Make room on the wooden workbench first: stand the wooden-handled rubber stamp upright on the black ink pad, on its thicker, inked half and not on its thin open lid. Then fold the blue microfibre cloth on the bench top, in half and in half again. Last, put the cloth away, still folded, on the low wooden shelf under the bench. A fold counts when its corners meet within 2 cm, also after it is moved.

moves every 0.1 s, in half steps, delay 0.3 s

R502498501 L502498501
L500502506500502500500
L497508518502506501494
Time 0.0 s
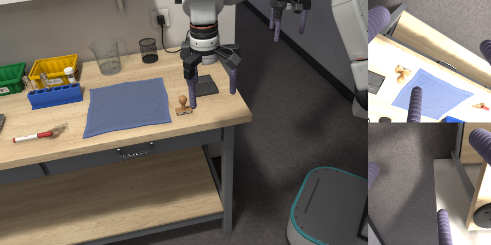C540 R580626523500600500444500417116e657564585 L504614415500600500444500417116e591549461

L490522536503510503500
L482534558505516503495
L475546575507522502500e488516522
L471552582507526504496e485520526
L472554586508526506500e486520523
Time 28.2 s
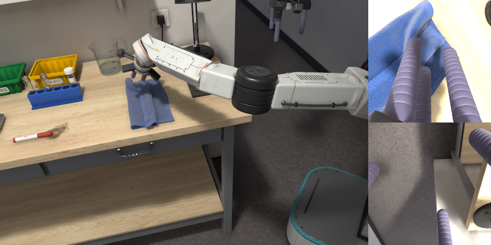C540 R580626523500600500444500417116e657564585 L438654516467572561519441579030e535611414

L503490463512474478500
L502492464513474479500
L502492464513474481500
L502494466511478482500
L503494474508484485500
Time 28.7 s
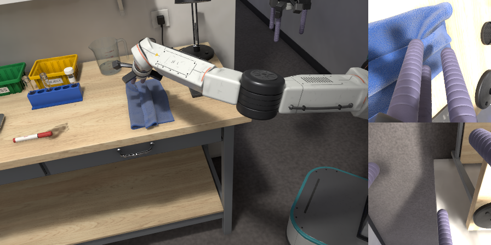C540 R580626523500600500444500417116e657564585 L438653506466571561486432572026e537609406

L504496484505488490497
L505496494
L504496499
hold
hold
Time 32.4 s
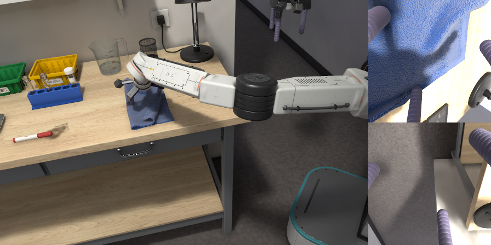C540 R580626523500600500444500417116e657564585 L442667507480576562467436569116e535614411

L503468503500500500488
L505444515503502503500
L504424532506504506462
L504424553512506511500
L504438568515508514478
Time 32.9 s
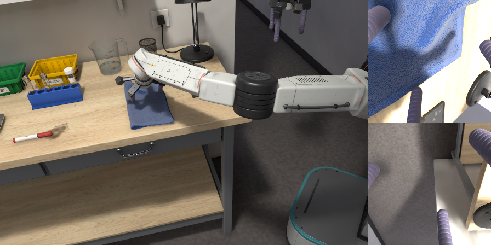C540 R580626523500600500444500417116e657564585 L443664509480576561467436569114e536612411

L502460556512506513500
L503476537509504510500
L503486516
hold
hold
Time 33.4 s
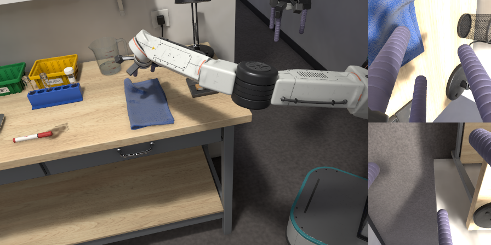C540 R580626523500600500444500417116e657564585 L443648522477568570477427564066e535609417

hold
L500506506
L496518514
L490534528
L483550539
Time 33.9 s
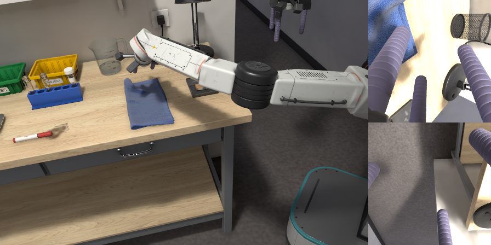C540 R580626523500600500444500417116e657564585 L443647524476566571479425562066e535609417

L477562542
L480564537
L489556524
L497544509
L502526501
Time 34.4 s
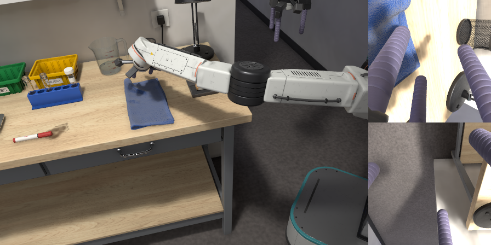C540 R580626523500600500444500417116e657564585 L438658532476566571479425563066e534615429

L504514501501500502487
L506508498
L507508496500500500474
L505506496
L505504496500498500487
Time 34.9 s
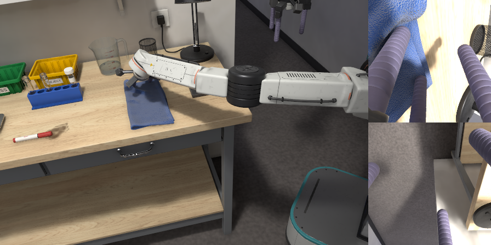C540 R580626523500600500444500417116e657564585 L436669535476566571479425562066e533621435

L505504494
L505504494500500500487
L506506494e499516502
L507504496500500500493
L505504496500500500493
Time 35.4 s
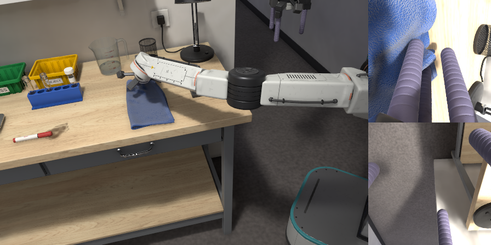C540 R580626523500600500444500417116e657564585 L436671534475566571479424562026e533622432

L505502496
L506494494
L507482488500500500495
L509460476502500501500
L514440464505500503500
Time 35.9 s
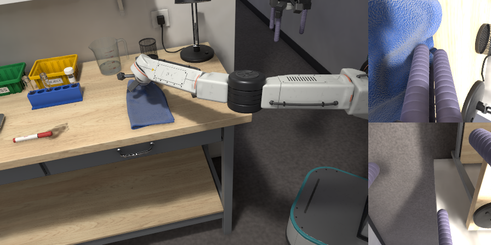C540 R580626523500600500444500417116e657564585 L437672533475565572479424562009e533623430

L518432451505502503500
L521438439504502501500
L523450430504500501500
L523464424504500501500
L524476420504502501500
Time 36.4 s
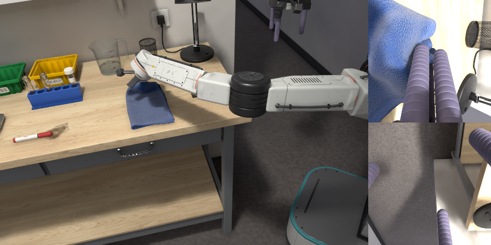C540 R580626523500600500444500417116e657564585 L439662525474563573480422559009e534617418

L526484419504502501500
L525492423504502501500
L521496433
L516498451502502501500
L512500471
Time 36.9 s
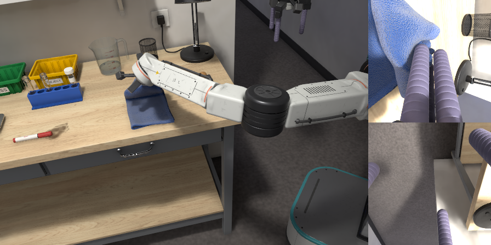C540 R580626523500600500444500417116e657564585 L445653504473559576481419556009e540615395

L507500488
Le497510503
hold
hold
hold
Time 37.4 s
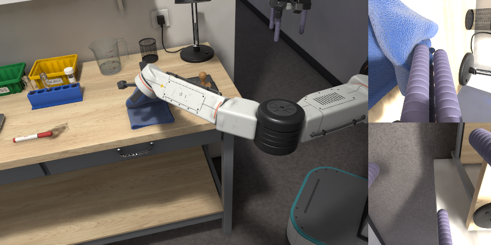C540 R580626523500600500444500417116e657564585 L448653492474557578482418554009e544617384

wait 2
L504498499
L505504494502500499500
L509512487
L513526475505500503500
L514536464505500503500
